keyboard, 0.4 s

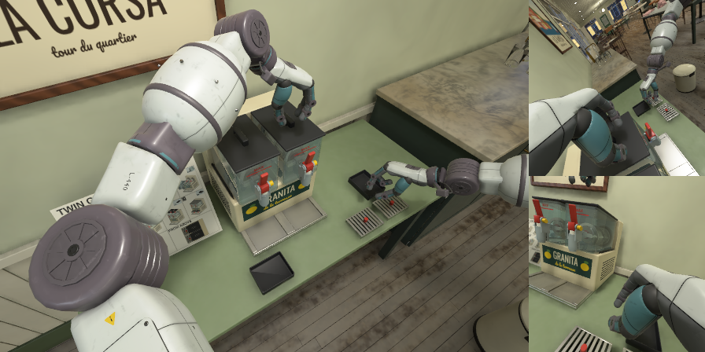R 376 743 569, -47 88 -2, -55 -27 79, 8, tips 21 38 153, 23 80 155, 9 54 93. L 63 427 583, 0 100 3, -87 1 -50, 36, tips 22 -29 154, 34 -86 154, 9 -86 155. Base. Camera 869, -2 75 66, 100 2 0

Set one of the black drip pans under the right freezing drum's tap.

R> r4 w19 i1 l13
